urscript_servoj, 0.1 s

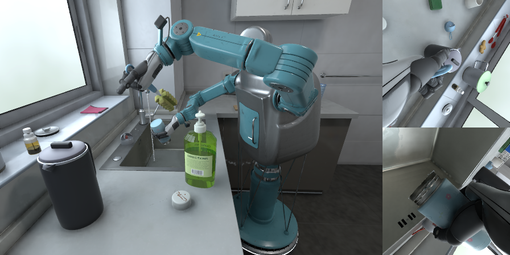R joints 67 38 -76 116 -3 -64 -20, 616 -132 273, 88 -41 -24, 34 90 -29, 26, tips 15 22 122, 20 66 122, 5 59 124. L joints 138 42 -103 86 73 -64 -156, 718 262 622, 97 -23 0, -9 -36 93, 0, tips 64 -96 79, 22 -45 60, 4 -44 55. Torso joints 200. Base. Camera 624 828 695, -19 -90 -39, -98 22 -1
servoj([1.1712, 0.6620, -1.3269, 2.0216, -0.0516, -1.1161, -0.3573]) # right
rq_move(187) # right
set_thumb([0.015, 0.022, 0.122]) # right
set_index([0.020, 0.066, 0.122]) # right
set_middle([0.005, 0.059, 0.124]) # right
servoj([2.4100, 0.7351, -1.7941, 1.4951, 1.2815, -1.1164, -2.7151]) # left
rq_move(255) # left
set_thumb([0.064, -0.096, 0.079]) # left
set_index([0.022, -0.045, 0.060]) # left
set_middle([0.004, -0.044, 0.055]) # left
set_torso([0.200])
set_base([0.000, 0.000, 0.0000])

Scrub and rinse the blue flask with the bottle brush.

servoj([1.3099, 0.6730, -1.2557, 2.1831, 0.2571, -1.3237, -0.3976]) # right
rq_move(226) # right
set_thumb([0.019, 0.059, 0.110]) # right
set_index([0.020, 0.049, 0.118]) # right
set_middle([0.005, 0.047, 0.120]) # right
servoj([2.4097, 0.7352, -1.7936, 1.4948, 1.2852, -1.1186, -2.7157]) # left
set_index([0.023, -0.048, 0.055]) # left
set_middle([0.006, -0.049, 0.052]) # left
set_base([0.000, 0.000, -0.0001])
